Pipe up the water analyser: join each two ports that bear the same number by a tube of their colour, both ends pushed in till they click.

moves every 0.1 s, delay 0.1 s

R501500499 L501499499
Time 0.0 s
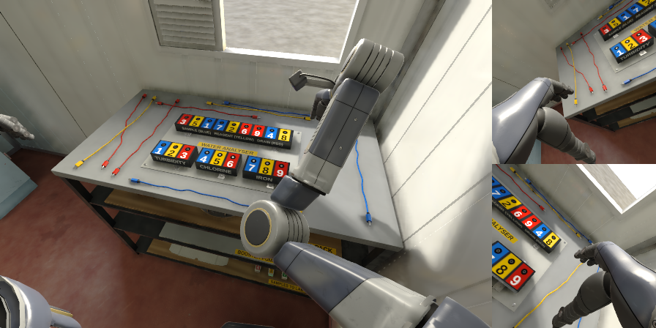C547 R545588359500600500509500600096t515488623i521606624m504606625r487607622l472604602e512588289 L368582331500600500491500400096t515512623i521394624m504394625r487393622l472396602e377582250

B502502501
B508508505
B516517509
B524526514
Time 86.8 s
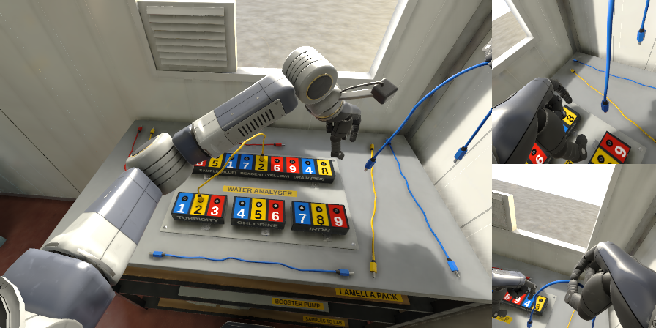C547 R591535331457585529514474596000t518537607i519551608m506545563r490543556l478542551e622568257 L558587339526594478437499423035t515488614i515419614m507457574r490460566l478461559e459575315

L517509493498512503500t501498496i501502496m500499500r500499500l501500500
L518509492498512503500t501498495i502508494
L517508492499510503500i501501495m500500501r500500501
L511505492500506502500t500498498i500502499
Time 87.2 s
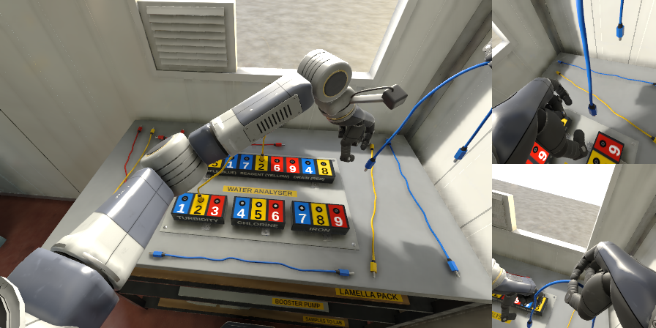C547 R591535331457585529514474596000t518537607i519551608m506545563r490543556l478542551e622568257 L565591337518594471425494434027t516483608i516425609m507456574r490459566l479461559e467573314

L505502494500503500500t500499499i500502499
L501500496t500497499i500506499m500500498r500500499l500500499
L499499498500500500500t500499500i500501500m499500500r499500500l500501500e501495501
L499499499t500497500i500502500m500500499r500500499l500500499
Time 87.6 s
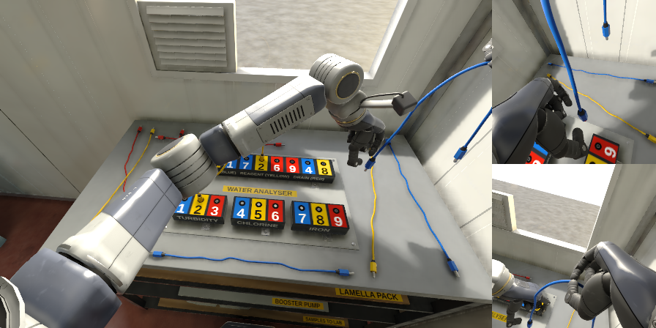C547 R590535331457585529514474596000t518537607i519551608m506545563r490543556l478542551e622568257 L568593335514594470421493439025t516481606i517427607m507457574r490460566l479461559e470573313

Li500499500m500500501r500500501l500500501
Lt500499500i500501500r501500500l500499500
Lt501500500i500499500r500500501l500500501
L500500497t501495500i500505500
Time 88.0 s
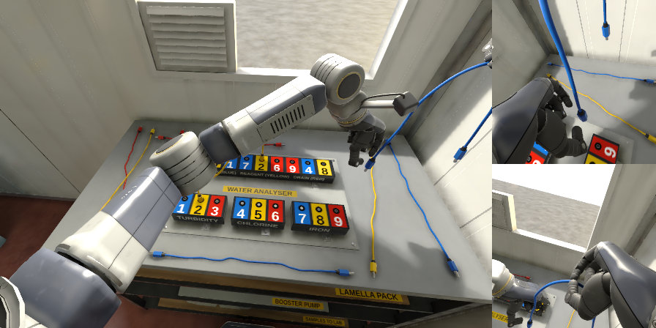C547 R590536331457585529514474596000t518537607i519551608m506545563r490543556l478542551e622568257 L568593335514594470421492439021t516478606i517429607m506457574r491460566l479460559e470572313

L502501494t501495500
L504502492
L504501492t500498500i500505500
L503501494t500498500
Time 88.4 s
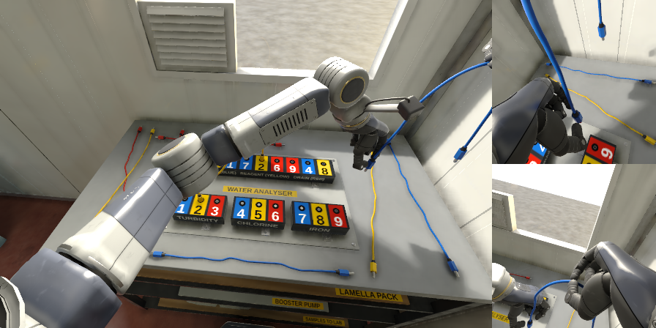C547 R590536331457585529514474596000t518537607i519551608m506545563r490543556l478542551e622568257 L570593332514594470421492439014t517474606i517433607m506457574r490460566l479461560e471572313

Li500505500
L499499498t501497500i501505500
Lt501496500i501505500
Lt500496500i500505500
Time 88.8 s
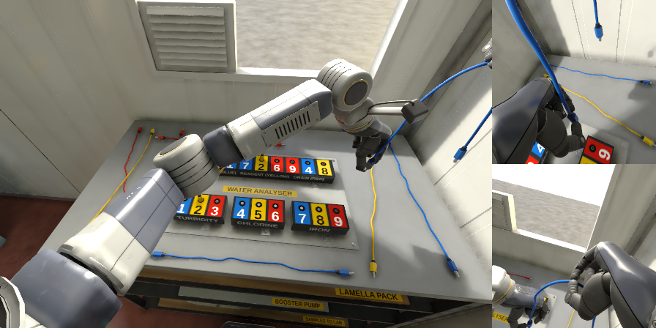C547 R590536331457585529514474596000t518537607i519551608m506545563r490543556l478542551e622568257 L571594331514594470421492439008t517471606i518439608m506457574r490460566l479461560e472573312

Lt500496500i500505500
Lt500497500i501505500
Lt500497498i501504498r500500499l500500499
Lt502487492i503513491m500500497r500500497l500500498
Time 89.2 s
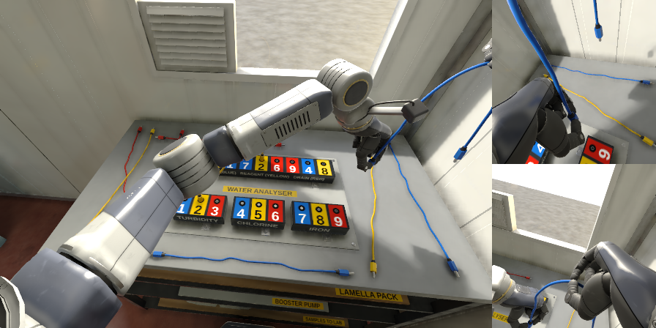C547 R590536331457585529514474596000t518537607i519551608m506545563r490543556l478542551e622568257 L571594331514594470421492439003t518468607i518443609m506457574r490460566l479461560e472573312

R501500498t500504498i501496497m500500501 L499497498t503478486i505520484l501500497
R505502498t498492505i498509504m500498503r500499502l501498503 L500491497500498500500t503476484i505523481m500500497r500500497
R512506498499499499500t496478508i496526507m500500506r500498507l501498506 L501482494500495499500t503474482i506525480m500500497r500500497l501499497
R520509497498499499500t497474507i496532507m500499506r500498509l501498507 L502473491501493499500m500500497r500500497
